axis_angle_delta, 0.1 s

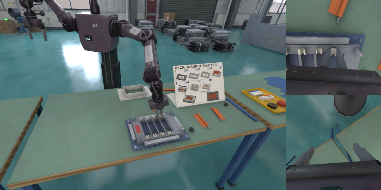R 344 -293 1213, 0 0 -100, 0 100 0, 110. L 466 608 852, -11 14 -98, -48 86 18, 15. Base. Camera 1186 676 1449, -82 -21 -54, -26 96 3

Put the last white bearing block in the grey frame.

right position: 0.0 0.0 0.0
left position: 0.1 0.0 -0.2; rotation: -0.44 -0.89 -0.09 0.3; gripper: 0.0
base: 0.0 0.0 0.0
